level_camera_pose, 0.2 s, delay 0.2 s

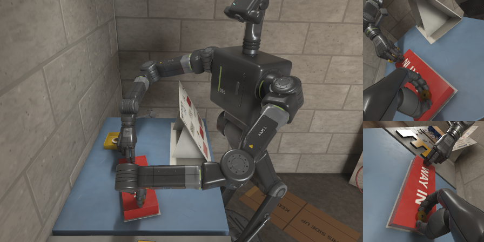R -195 688 901, 0 100 1, 2 1 -100, 18, tips 15 30 124, 24 63 125, 6 64 125, -10 42 56, -22 41 51. L -125 689 660, 0 100 0, 3 0 -100, 18, tips 16 -31 124, 24 -64 125, 6 -63 125, -10 -42 57, -22 -42 51. Base. Camera 750, 1 49 87, 100 -3 0
R451672475500600501502501400018t500500500i500500500m500500500r500500500l500500500 L469672415500600500503500400018t500500500i500500500m500500500r500500500l500500500 B500500500

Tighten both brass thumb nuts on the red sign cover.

R451672475500600500464500407003t502519494i499491497m500492497r500501500 L469672416501600501464501407003t501481494i499508497m500509496r500499499
